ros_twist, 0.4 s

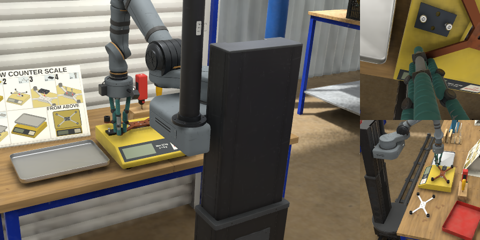R 463 150 110, -1 0 -100, 86 -50 -1, 22. Base. Camera -966 716 768, 80 -46 -37, -49 -87 3

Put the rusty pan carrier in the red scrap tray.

twist: {linear: {x: 0.001, y: -0.001, z: 0.066}, angular: {x: 0.00, y: 0.00, z: 0.00}}
gripper: {position: 0.000}
cmd_vel: {linear: {x: 0.000, y: 0.000}, angular: {z: 0.000}}
